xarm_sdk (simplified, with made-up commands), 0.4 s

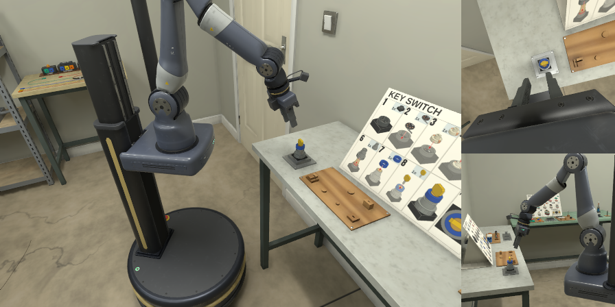R 474 37 965, 30 20 -93, 56 -83 0, 34. Base. Camera 492 -856 1417, -21 81 -55, 97 22 -6
arm.set_servo_cartesian([474.3, 36.8, 964.7, -180.0, -20.9, 33.9])
arm.set_gripper_position(261)
base.move(0.0, 0.0, 0.0)

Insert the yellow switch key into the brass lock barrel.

arm.set_servo_cartesian([464.6, 35.6, 971.0, -179.8, -20.7, 33.8])
base.move(0.0, 0.1, 0.0)
